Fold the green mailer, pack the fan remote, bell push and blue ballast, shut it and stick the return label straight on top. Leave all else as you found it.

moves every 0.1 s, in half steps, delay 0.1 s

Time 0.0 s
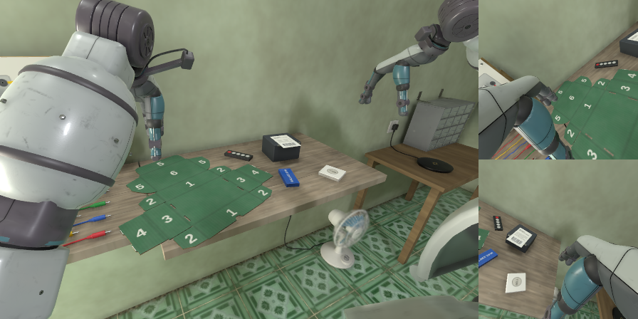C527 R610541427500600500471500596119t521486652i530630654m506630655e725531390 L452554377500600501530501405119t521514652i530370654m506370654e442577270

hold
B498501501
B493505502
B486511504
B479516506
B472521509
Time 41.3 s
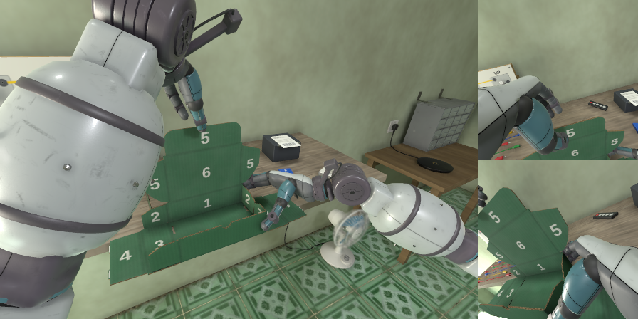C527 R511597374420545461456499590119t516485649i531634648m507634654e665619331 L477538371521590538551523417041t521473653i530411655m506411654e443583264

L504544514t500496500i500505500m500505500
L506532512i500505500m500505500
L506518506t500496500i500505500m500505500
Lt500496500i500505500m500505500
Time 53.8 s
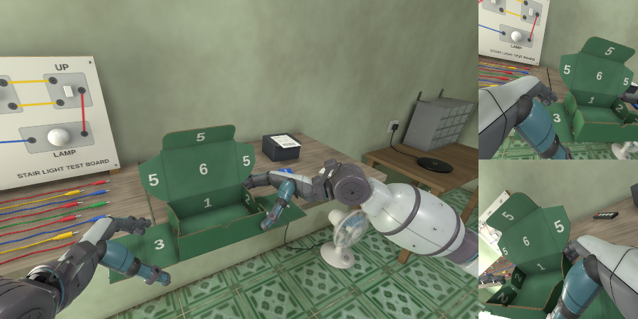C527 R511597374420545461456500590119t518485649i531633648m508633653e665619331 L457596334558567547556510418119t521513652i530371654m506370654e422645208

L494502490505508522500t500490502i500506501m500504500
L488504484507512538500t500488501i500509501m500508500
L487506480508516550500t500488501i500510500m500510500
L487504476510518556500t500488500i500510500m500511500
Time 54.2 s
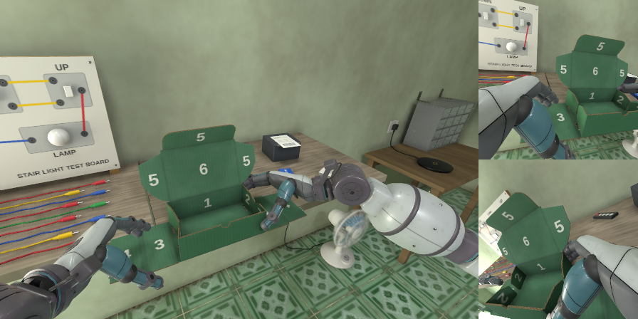C527 R511597374420545461456499590119t518485649i531633648m508633653e665619331 L455596331547575546547523415105t522502653i530379655m506376654e420643205

L487508474512520558500t500489500i500510500m500511500
L485508474512520558500t500489500i500510500m500511500
L485510474512520558500t500489500i500510500m500511500
L485510474510520558500t500490500i500510500m500511500
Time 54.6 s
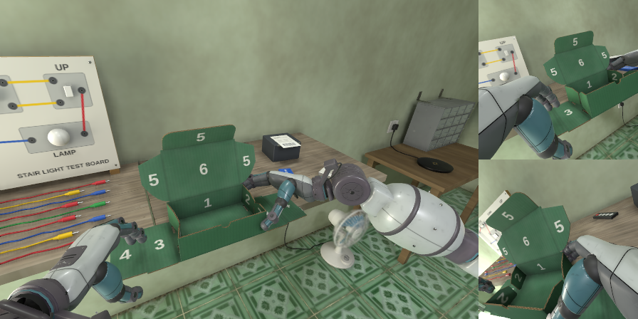C527 R511597374420545461456500590119t518485649i531633648m508633653e665619331 L451598326518585549521545413078t522489653i530392655m506390654e416639196

L487510474510520558500t500498500i500510500m500511500
L487510474510518556500t500499500i500504500m500505500
L487512474512520556500t500498500i500504500m500505500
L485512472512520558500m500503500
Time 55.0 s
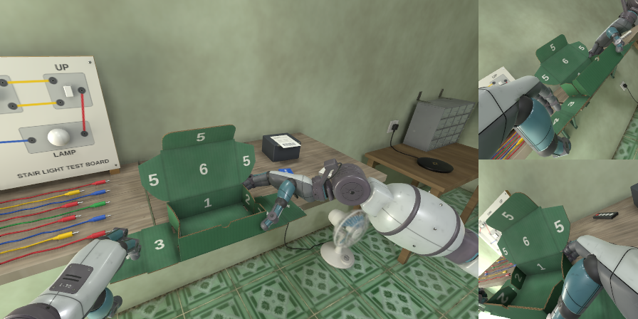C527 R511597374420545461456500590119t518485649i531633648m508633653e665619331 L447600321489583555488554417062t522483653i530402655m506400654e413635185

L483512471510520558500t499500500m500501500
L485514472510520558500t500494499i500505499m500503499
L485514474510520558500t500499500i500501500m500501500e490458422
L485514472512518558500i500499500
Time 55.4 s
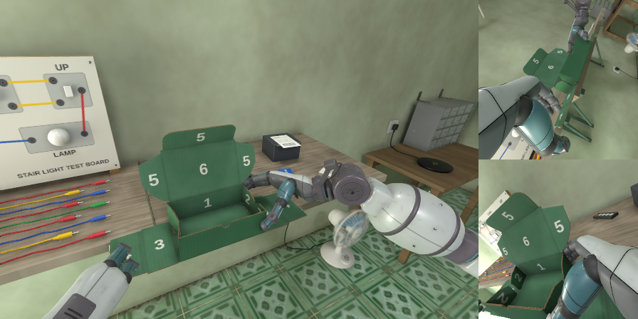C527 R511597374420545461456500590119t518485649i531633648m508633653e665619331 L443602315465568565454548425054t521479653i530406654m506404654e411629170

L483514471512518558500
L483516471510520556500
L481516471510520556500
L483516471510520558500
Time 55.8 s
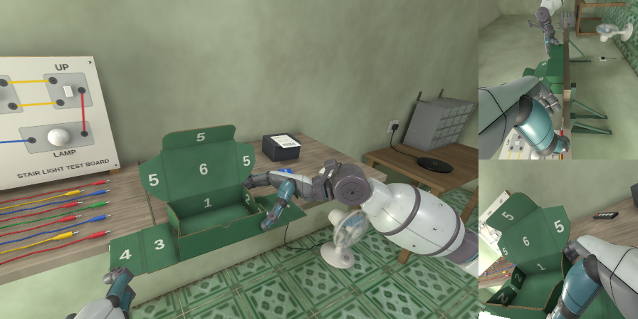C527 R511597374420545461456500590119t518485649i531633648m508633653e665620331 L439604310450544575428528436056t521480653i530404655m506404654e410619153

L485520474510518554500
L496534488509514544500
L510552506505510530500
L517562533502506516500
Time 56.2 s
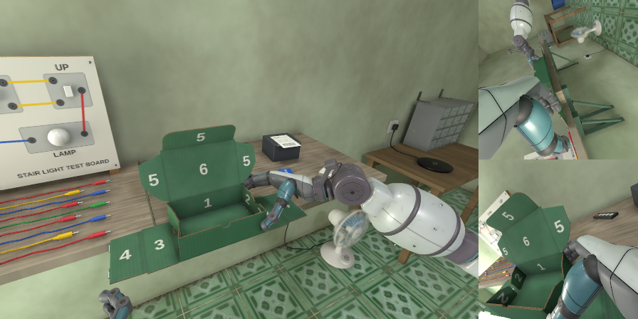C527 R511597374420545461456500590119t518485649i531633648m507633653e665620331 L437608307448519583416504447056t521480653i530404655m506404654e411607140

L514558550
L500536562
L486512562
L478484551498500498500
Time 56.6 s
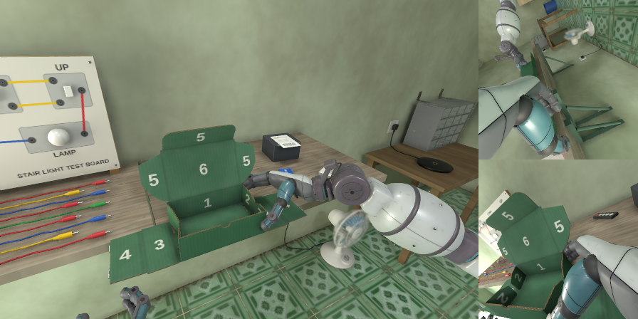C527 R511597374420545461456500590119t518485649i531633648m508633653e665620331 L438617317449517584415500448056t521480653i530404655m506404654e411621150

L479470535496500496500
L479450517492502490500
L484440506488506486500
L486436504484512484500
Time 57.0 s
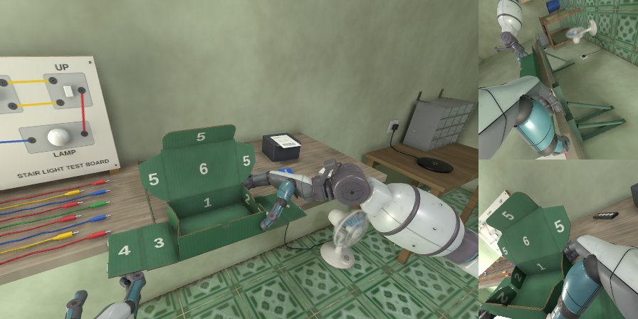C527 R511597374420545461457500590119t518485649i531634648m508633653e665620331 L434611323450522584414503449056t521480653i530404655m506404654e409620159

L488444508483516481500
L492446512483520477500e493488536
R500502500500498498500 L500446516483524475500e496512556
L509446520481524473500
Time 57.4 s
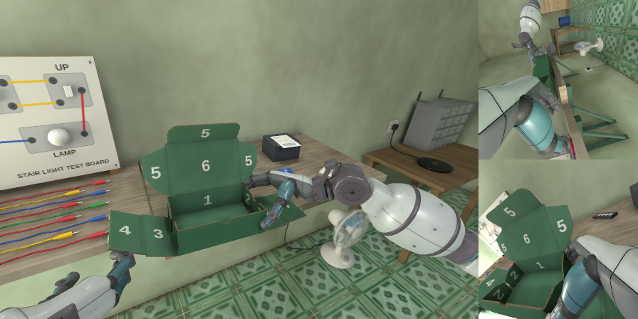C527 R511597374419545462457500590119t519485649i530634648m508633653e665620331 L433600325465538586409509459056t521480653i530404655m506404654e407612163

L517448527479522473500m499500500
L523450531477522473500
L527454531477522473500
L529458533475520473500
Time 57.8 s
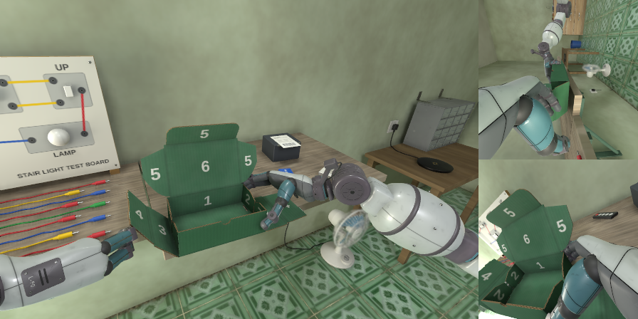C527 R511597374420545461457500590119t519485649i531634648m508633653e665620331 L438589330488555583406521472056t521480653i530404655m506404654e406614180

L533464533475516473500
L535470535473514473500e511480590
L537476537471512475500m500499500
L539480539471510475500
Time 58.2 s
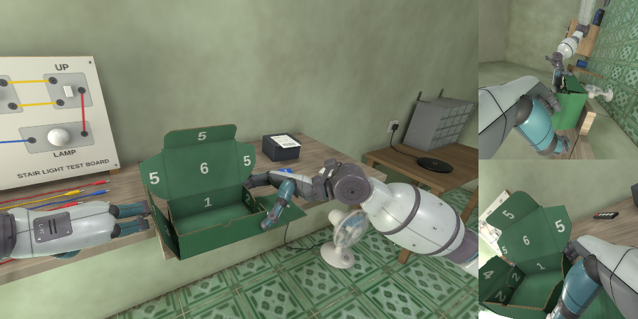C527 R511597374420546461456500590119t519485649i531634648m508633653e665619331 L445583336510569572409535479056t521480653i530404655m505404654e408612199

L545486539469510477500
L547492541469508477500
L551498546469506479500e524478575
L551512548467504481500
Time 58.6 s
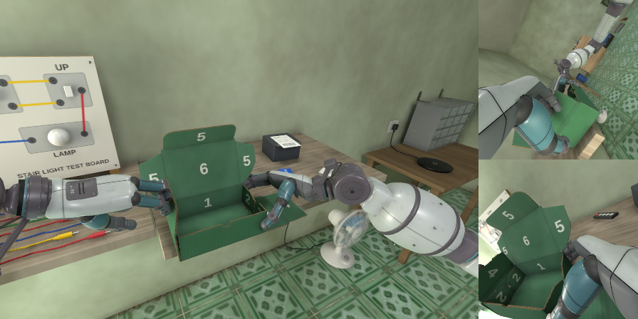C527 R511597374420546461456500590119t518485649i531634648m508633653e665619331 L455581343527580554414545477056t521480653i530404655m505404654e413608217

L547524547466502483500
L537532541470502487500i500496500
L523532531478500493500
L512520516488500498500i500496500
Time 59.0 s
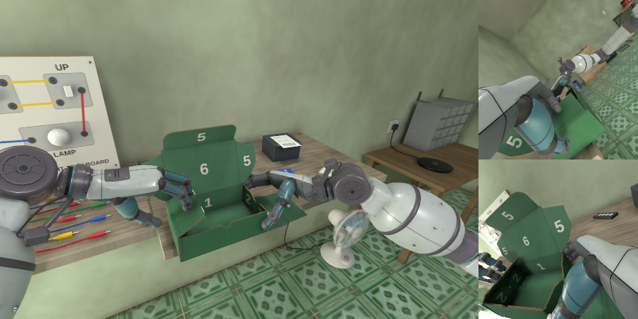C527 R512597374420546461456500590119t517485649i531634648m508633653e665619331 L464585351538586534418548468056t521480653i530405654m505403654e418606231

L504510506
L502504502500498500500
hold
Rt498508501 Lt500499500i500498500
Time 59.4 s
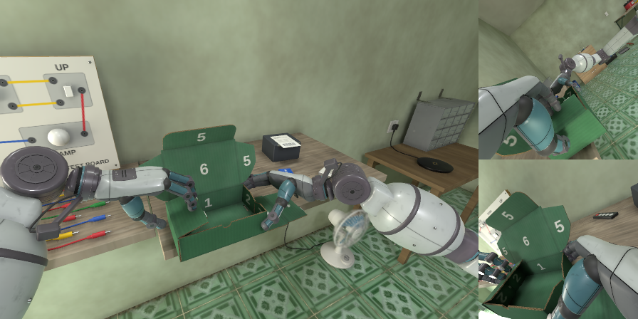C527 R511597374420546461456500590119t517485649i531634648m508633653e665619331 L465587352539587531419548466057t521480653i530403654m505403654e420606234

R498500500t499504501i500497501m500492502 L502504502500500502500t500496500i500503500m500504500
Rt500499500i500501500m500500501 L502506504498500504500t500495500i500504500m500505500
Rm500501500 L506508506494500508500t500495500
L508512508490498512500t500496500i500505500m500505500
